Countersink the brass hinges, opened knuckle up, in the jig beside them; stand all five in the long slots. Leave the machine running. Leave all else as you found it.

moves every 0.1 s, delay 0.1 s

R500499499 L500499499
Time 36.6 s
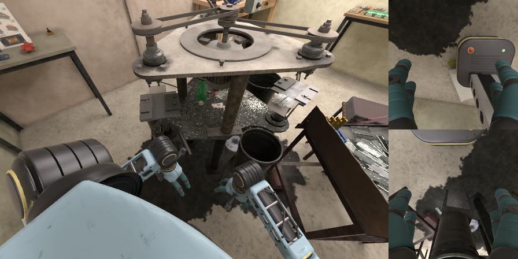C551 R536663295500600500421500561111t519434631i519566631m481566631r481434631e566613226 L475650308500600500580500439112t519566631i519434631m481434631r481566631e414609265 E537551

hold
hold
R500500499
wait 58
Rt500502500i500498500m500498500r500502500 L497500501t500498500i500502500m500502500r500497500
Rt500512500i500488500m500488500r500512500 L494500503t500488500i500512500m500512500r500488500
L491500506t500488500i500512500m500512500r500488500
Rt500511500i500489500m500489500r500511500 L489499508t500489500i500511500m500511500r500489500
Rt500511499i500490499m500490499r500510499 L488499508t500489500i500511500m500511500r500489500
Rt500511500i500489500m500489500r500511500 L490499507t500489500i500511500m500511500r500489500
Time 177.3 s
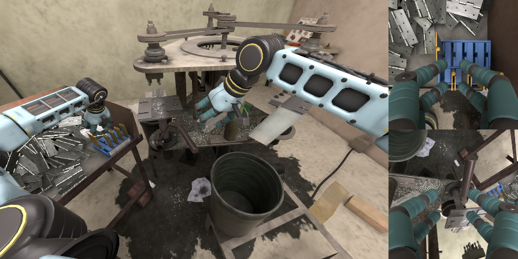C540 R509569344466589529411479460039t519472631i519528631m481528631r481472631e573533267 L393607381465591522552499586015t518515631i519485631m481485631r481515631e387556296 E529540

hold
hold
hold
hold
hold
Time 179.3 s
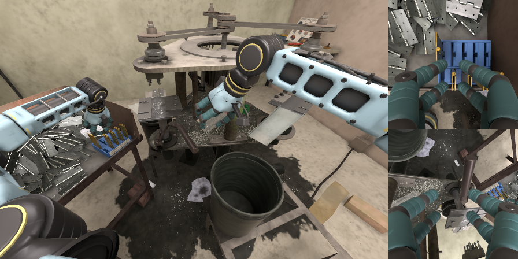C540 R509569344466589529411479460039t519472631i519528631m481528631r481472631e573533267 L394608381466592521552499586014t518515631i519485631m481485631r481515631e388556297 E529540

L511506493490500483500r500500501
L512507493489500481500r500501500
L512509493489500482500
L510512494492500486500
L507515496495500491500
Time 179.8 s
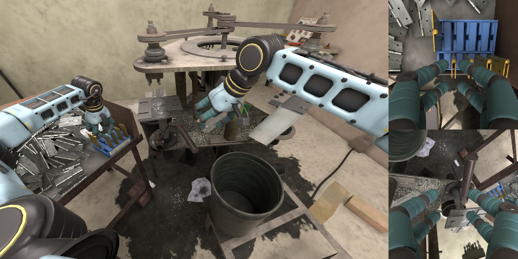C540 R509569344466589529411479460039t519472631i519528631m481528631r481472631e573533267 L398611379487599508552500586012t518514631i519486631m481486631r481514631e389556299 E529540

L503516497
L501515498
L500512498
L500509499
L500505499
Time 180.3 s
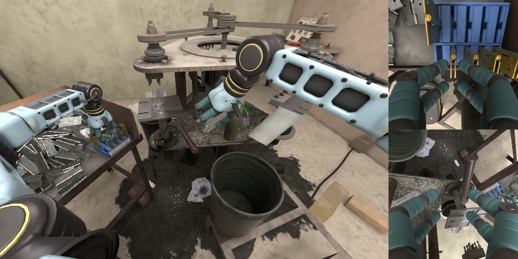C540 R509569344466589529411479460039t519472631i519528631m481528631r481472631e573533267 L399617378492600505552500586012t518514631i519486631m481486631r481514631e389556300 E529540

hold
hold
Lt500495500i500505500m500505500r500496500
hold
Lt500495500i500505500m500505500r500496500
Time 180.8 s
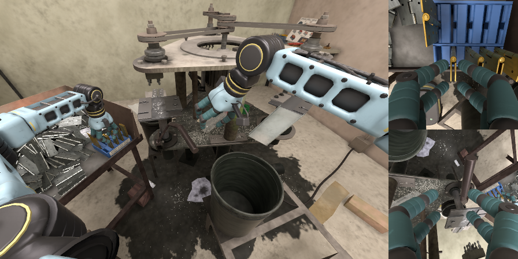C540 R509569344466589529411479460039t519472631i519528631m481528631r481472631e573533267 L399618378492600505552500586010t518513631i519487631m481487631r481513631e389556300 E529540

Lt501500500i500501500m500505500r500496500
Lt500501500i500499500m500505500r500496500
Lr500496500
Lm500503500r500496501
Lt500495498i500508497m500506497r500494498
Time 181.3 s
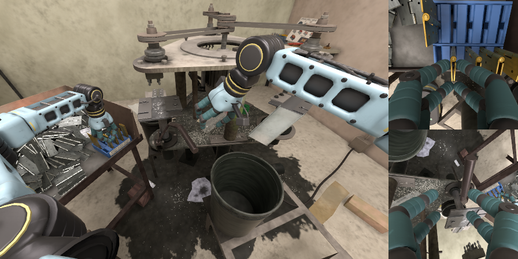C540 R509569344466589529411479460039t519472631i519528631m481528631r481472631e573533267 L399618378492600505552500586007t519511631i519488631m481494631r481508631e389556300 E529540

Lt500487494i500520491m500518490r500483491
Lt500480490i500529483m500528481r500473482
Lt500480489i500530481m500529480r500472480
hold
Lr500473481
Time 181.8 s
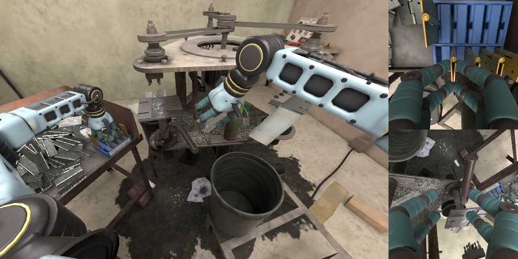C540 R509569344466589529411479460039t519472631i519528631m481528631r481472631e573533267 L399618378492600505552500586001t519508630i519492631m481495630r481505630e390556300 E529540

L501495498
L501491498
L500483499
L500477499
L500474499
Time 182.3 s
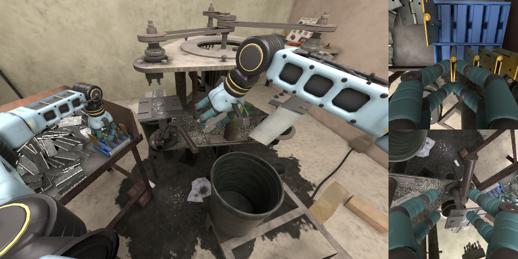C540 R509569344466589529411479460039t519472631i519528631m481528631r481472631e573533267 L399616378492600505552500586000t519508630i519491631m481495630r481505630e389556299 E529540

L500475498
L501482498
hold
hold
L500498499
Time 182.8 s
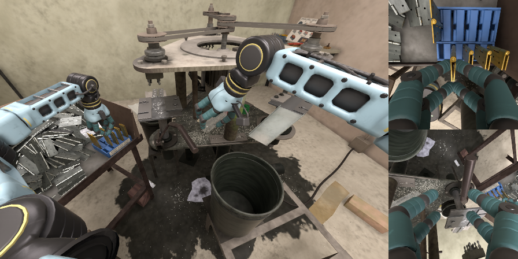C540 R509569344466589529411479460039t519472631i519528631m481528631r481472631e573533267 L399608378492600505552500586000t519508630i519491631m481495630r481505630e389555299 E529540

hold
hold
L501487498
L503474498
L505456497
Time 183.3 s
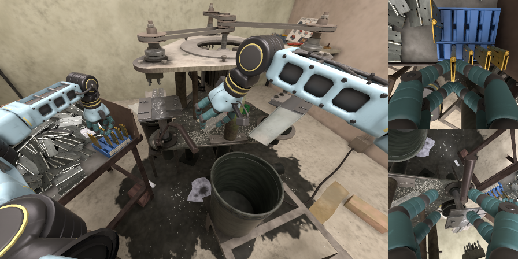C540 R509569344466589529411479460039t519472631i519528631m481528631r481472631e573533267 L399607378492600505552500586000t519508630i519491631m481495630r481505630e389555299 E529540

L509442495502499500500
L519435493508496499500
L531435489514492498500
Re498501501 L547445483522487496500e490504483
L560456477529483495500
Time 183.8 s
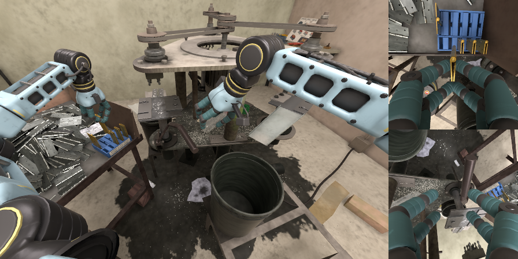C540 R509569344466589529411479460039t519472631i519528631m481528631r481472631e573533267 L404587376493599511549494587000t519508630i519491631m481495630r481505630e389554299 E529540

L572468472534480494500
L578477469537479493500
L578486472537479492500
L575493480536480492500
L571503498536480492500
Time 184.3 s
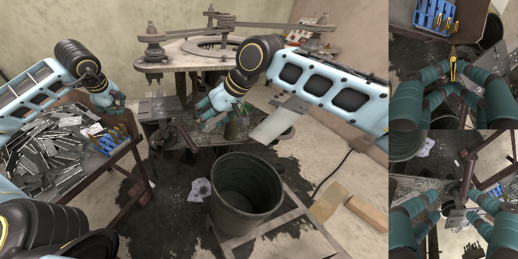C540 R509569344466589529411479460039t519472631i519528631m481528631r481472631e573533267 L430574368490586551524452585000t518508630i519491631m481495630r481505630e385557291 E529540

L568513515537480492500
L564522528538480492500
L559527533536482492500
L546531530530486493500e544504552
L531532524522490495500e535506538
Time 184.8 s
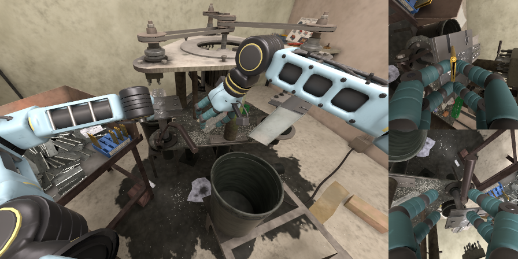C540 R509569344466589529411479460039t519472631i519528631m481528631r481472631e572533267 L455578374478554581497416554000t518508630i519491631m481495630r481505630e394554307 E529540

L515531515513494497500
L506529508507497499500
L501526503
L500523500e505500505
L500518499e504496504
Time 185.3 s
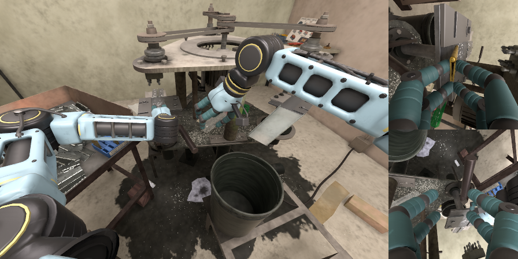C540 R509569344466589529411479460039t519472631i519528631m481528631r481472631e572533267 L462590381472538588489407536000t518508630i519491631m481495630r481505630e404557316 E529540

L499513499t500487494i500524486m500523486r500479487e503493503
L499508499t500496498i500509496m500508496r500492496e502496503
Lt500502500i500500499m500499500r500501500e500498501
Lt500504501i500498499m500497500r500503500
Lt500505501i500496499m500495500r500504500
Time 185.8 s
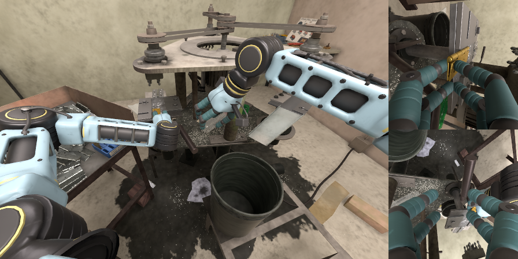C540 R509569344466589529411479460039t519472631i519528631m481528631r481472631e572534267 L462596381472537588489407535003t518508629i519489632m481494631r481507631e405556317 E529540

L500500499t500510501i500493499m500489500r500509500
Lt500511501r500509500
Lt500505501i500497500
Lm500496500
Lt500498500m500496500
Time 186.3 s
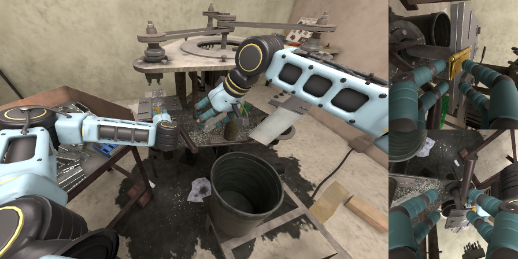C540 R509569344466589529411479460039t519472631i519528631m481528631r481472631e572533267 L462596381472538588489407536021t518520631i519482631m481485631r481517631e405556317 E529540

Lm500496501
Lm500496501
Lm500495501
hold
Lm500495501
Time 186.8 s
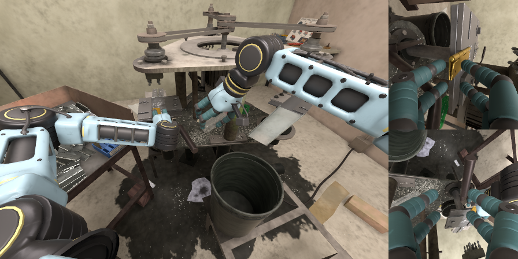C540 R509569344466589529411479460039t519472631i519528631m481528631r481472631e572533267 L462596381472538588489407536020t518518631i519482631m481484630r481518631e405556317 E529540

hold
hold
Lm500494502
L501499495
L501499491
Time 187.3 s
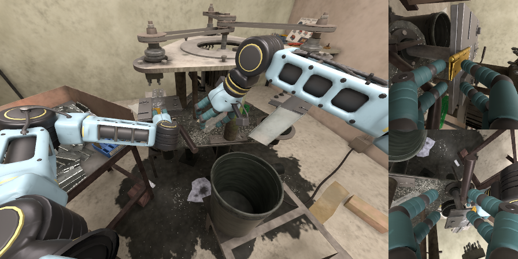C540 R509569344466589529411479460039t519472631i519528631m481528631r481472631e572534267 L462596381472538588489407536020t518518631i519482631m481483630r481518631e405556317 E529540

L501497485
L501494480500501501500
L500488480498503507500
L498483482496508516500m500502499
L496481488492514529500m500503499
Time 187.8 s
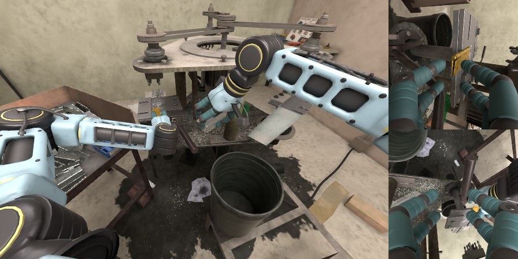C540 R509569344466589529411479460039t519472631i519528631m481528631r481472631e572533267 L462594375472538588493407537020t518518631i519482631m481478632r481518631e403555316 E529540

L494482493488520540500m500504499
L494484496486523547500
L494485497486524549500t500496500i500504500m500506499r500496500
L495486500486525550500t500496499i500507498m500508498r500493498
L496487504485525551500t500497500i500503500m500504500r500497500
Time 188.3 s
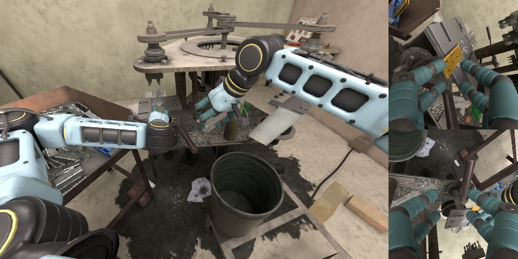C540 R509569344466589529411479460039t519472631i519528631m481528631r481472631e572533267 L460587373476538590551427545016t518516631i519484631m481484631r481516631e398554311 E529540

Re499502501 L498490511485526552500t500494498i500509497m500510497r500491497e496494495
L501493517485525551500t500501501i500499501m500499501r500502501
L503495518487522544500t500495498i500509497m500509497r500492497
L503497515490517535500t500502501i500496502m500496502r500504502
L502498509494511522500
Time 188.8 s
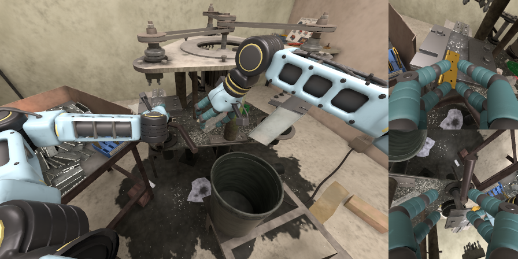C540 R509569344466589529411479460039t519472631i519528631m481528631r481472631e572534267 L460584378479540589593480531007t518512630i519490630m481490630r481511629e398553310 E529540

Lm500494502
hold
L500499499500501501500i500499500
hold
hold
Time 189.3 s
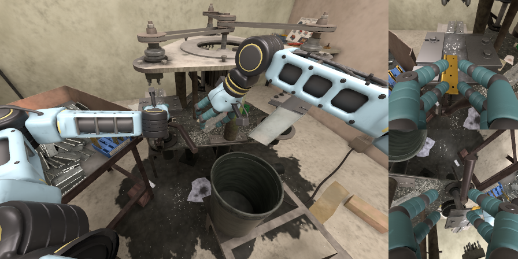C540 R509569344466589529411479460039t519472631i519528631m481528631r481472631e572534267 L460584380480541589598500522012t518514631i519486631m481486631r481514631e398552311 E529540

hold
hold
hold
L505500508
L510501517
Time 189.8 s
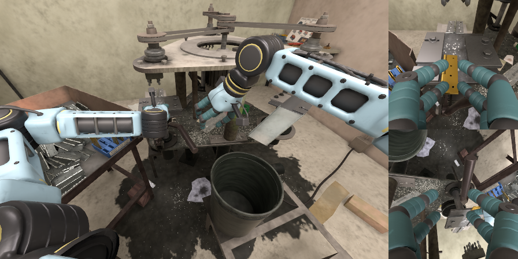C540 R509569344466589529411479460039t519472631i519528631m481528631r481472631e572534267 L460584380480541589598500522012t518514631i519486631m481486631r481514631e398552311 E529540

L515501526
L517502531
L517502531
L515504528
L512507518
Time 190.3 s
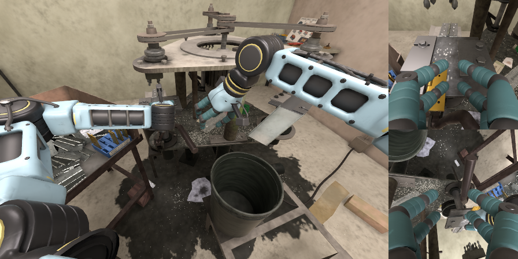C540 R509569344466589529411479460039t519472631i519528631m481528631r481472631e572534267 L466585391480541589598501522012t518514631i519486631m481486631r481514631e406549318 E529540

L507510508
L500511501
L495510497
L491507496
L490504496
